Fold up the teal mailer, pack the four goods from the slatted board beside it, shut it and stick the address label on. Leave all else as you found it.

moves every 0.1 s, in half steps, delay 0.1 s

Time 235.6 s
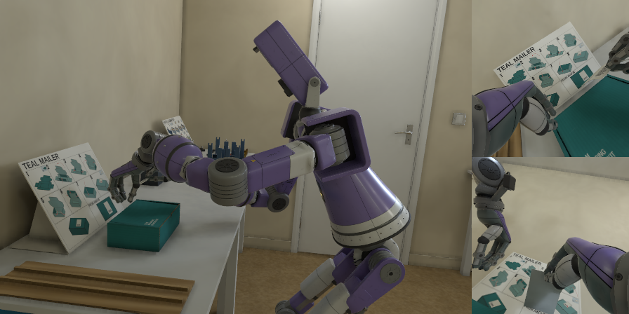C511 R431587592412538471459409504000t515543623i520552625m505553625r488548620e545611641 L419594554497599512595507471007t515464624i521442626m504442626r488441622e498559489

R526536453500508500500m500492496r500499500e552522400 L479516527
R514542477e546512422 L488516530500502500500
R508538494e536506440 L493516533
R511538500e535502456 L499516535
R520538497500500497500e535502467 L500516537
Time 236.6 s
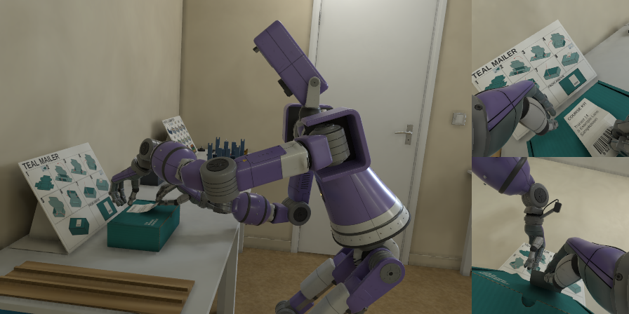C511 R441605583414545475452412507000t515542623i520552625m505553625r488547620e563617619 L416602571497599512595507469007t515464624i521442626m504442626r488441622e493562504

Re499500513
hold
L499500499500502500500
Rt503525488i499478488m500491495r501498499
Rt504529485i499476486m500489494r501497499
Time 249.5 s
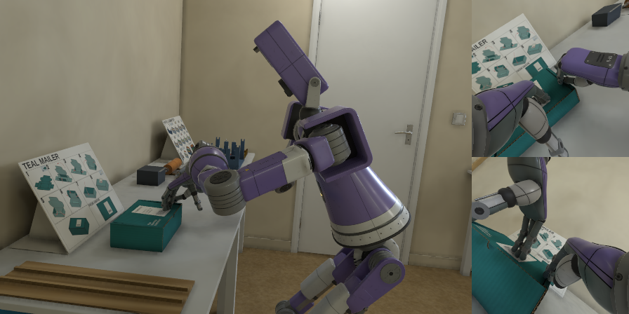C511 R445611608431570482432429483000t512549621i521546624m503553627r487547621e553599669 L461608584513599507595490470096t515512623i521396625m505397626r488394621e497570502

L487508459m498502501e508490469
L473508473m498501501
L459508485m497499500
L450508494m497495500
L446508498m497492500
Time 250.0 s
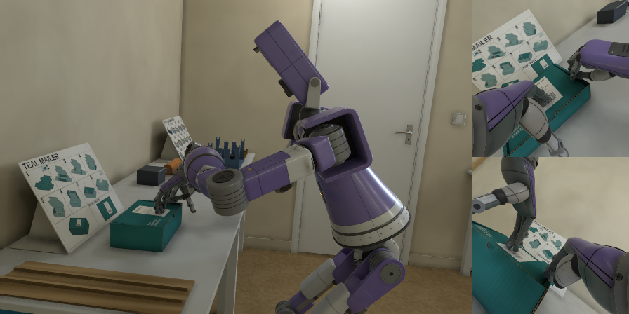C511 R445611608431570483432429483000t512549621i521546624m503553627r487547621e553599669 L455608577514599507595489469096t515512623i521396625m504403626r488394621e498568496

L446508501m498490500
L445508502m499488499
L446510504m500487499
L446510504m500486499
L448510502m500487499
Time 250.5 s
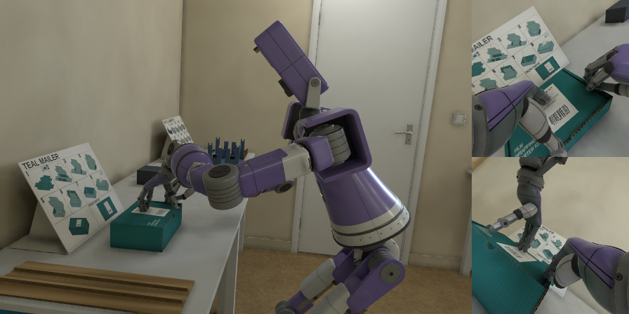C511 R445611608431570483432429483000t512549621i521546624m503553627r487547621e553599669 L441608579514599506595489470096t515512623i521396625m503399626r488394621e495566502

Rt503496503i499500500m501495498 L460510501m500488498
Rt503495502i500501500
Rt503498501i500498499m501494497 Lm500491499
Rt504499501i499497499 Lm500494500
Lm500495500
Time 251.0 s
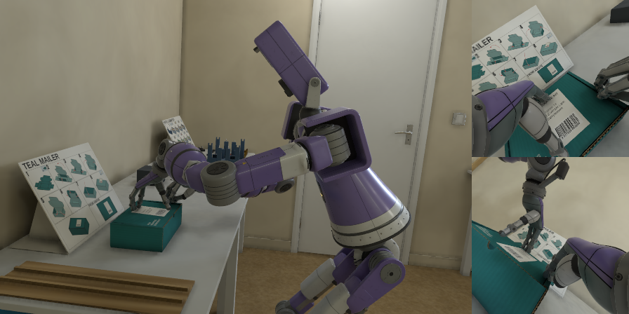C511 R445611608431570483432429483000t512549621i521546624m503553627r487547621e553599669 L435607579513599506595489470096t515512623i521396625m504390624r488394621e493565506

R501486501t504495502i500502501m501498498r500504501 L497494497m500497500
R506462506t503483503i501514502m500510500r500512501 L497470494m500498500e494476494
R519440524t503473503i502524501m500517499r500521501 L498450476500500500500m500502500
R536434549t504471504i502525501m500518499r500520500 L505448455501500504500m500506501
R549436570i499516500m501512499r501511499 L508462432503500506500m500506501
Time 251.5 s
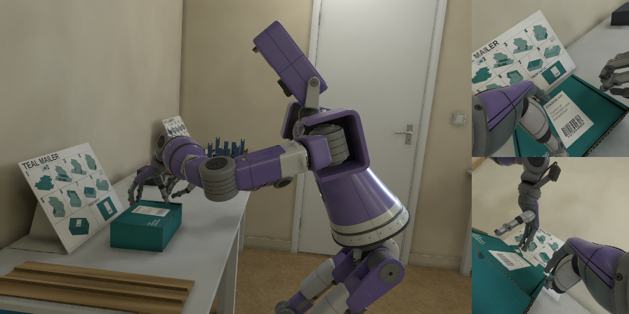C511 R448602611431570482432429483019t514530624i522563626m503566626r487564623e552595674 L435601576513599506595489470096t515512623i521396625m504389625r488394621e493561504

R549442576r500508499 L509476416503500508500
R535458553e536426555 L507482407503500508500
R516482521 L509486405503500508500
Rr500501500 L509484402503500511500
L510486407503500511500
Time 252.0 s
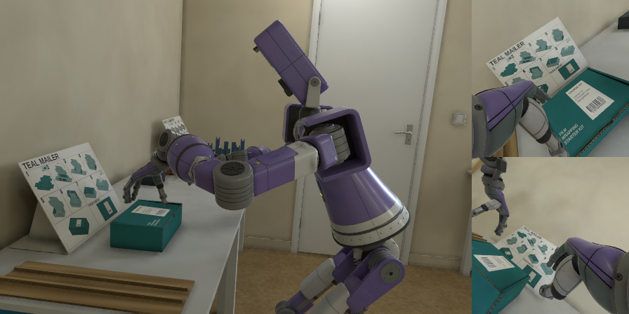C511 R457592624431571482432429483040t515519625i521574626m504574626r487575622e562578689 L437594553505599509595498470096t515512623i521396625m504394626r488394621e502560484

L509484405504500510500e558484429
L509486405503500508500
L506490433502500507500
L502496472
hold
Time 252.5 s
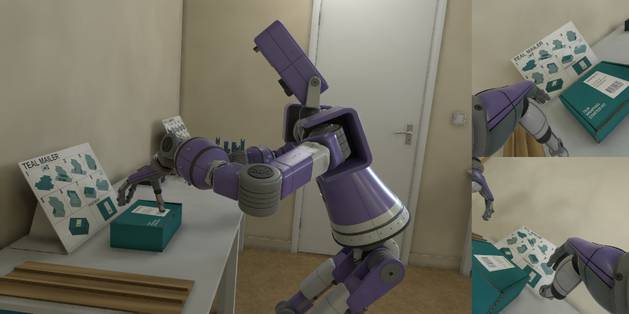C511 R457592624431570482432429483040t515519625i521574626m504574626r487575622e562578689 L438591532496599512595507470096t515512623i521396625m504394626r488394621e516557467

hold
L500500500
hold
hold
hold
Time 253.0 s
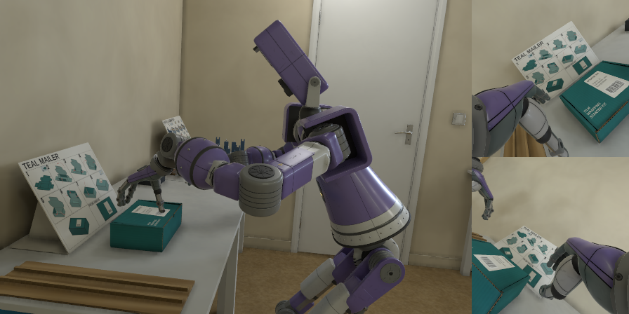C511 R457592624431570482432429483040t515519625i521574626m504574626r487575622e562578689 L438591532496599512595507470096t515512623i521396625m504394626r488394621e516557466

hold
hold
hold
hold
hold
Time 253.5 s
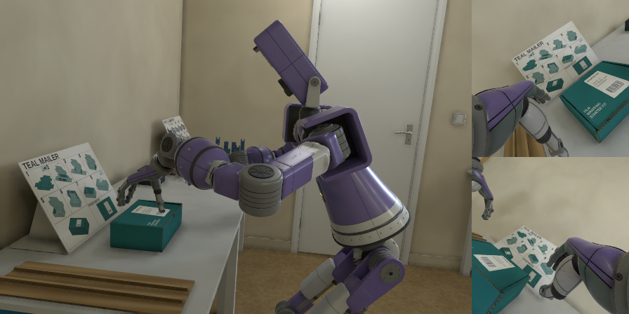C511 R457592624431570482432429483040t515519625i521574626m504574626r487575622e562578689 L438591532496599512595507470096t515512623i521396625m504394626r488394621e516557466

done
